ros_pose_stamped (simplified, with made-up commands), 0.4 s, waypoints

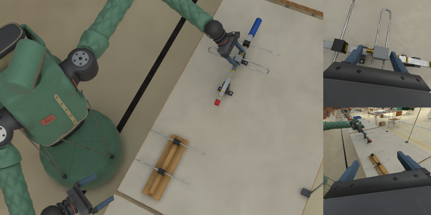R 628 -55 356, 10 96 -28, 98 -5 17, 110. L 510 852 108, 63 23 -74, 34 -94 0, 78. Camera 1120 -39 1872, -35 22 -91, 67 74 -8
right_pose: {position: {x: 0.6277, y: -0.0549, z: 0.3559}, orientation: {x: -0.543, y: -0.586, z: -0.482, w: 0.360}}
right_gripper: {position: 0.1100}
left_pose: {position: {x: 0.5099, y: 0.8524, z: 0.1080}, orientation: {x: -0.918, y: -0.163, z: -0.356, w: 0.062}}
left_gripper: {position: 0.0780}

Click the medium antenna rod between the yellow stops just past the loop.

right_pose: {position: {x: 0.6277, y: -0.0549, z: 0.3558}, orientation: {x: -0.542, y: -0.586, z: -0.482, w: 0.360}}
left_pose: {position: {x: 0.5086, y: 0.8450, z: 0.2133}, orientation: {x: -0.917, y: -0.168, z: -0.356, w: 0.065}}
